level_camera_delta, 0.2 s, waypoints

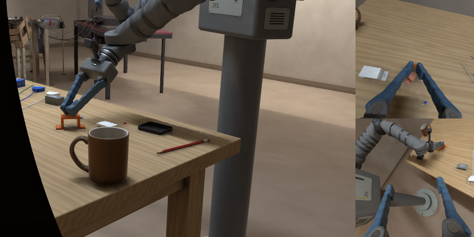R -206 30 1594, 42 60 -68, -89 42 -18, 124. L -270 317 1152, -45 66 -59, -79 0 61, 8. Camera 1169, 1 27 96, 100 -5 0

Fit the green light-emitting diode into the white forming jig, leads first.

R500500500 L500500500500500500494
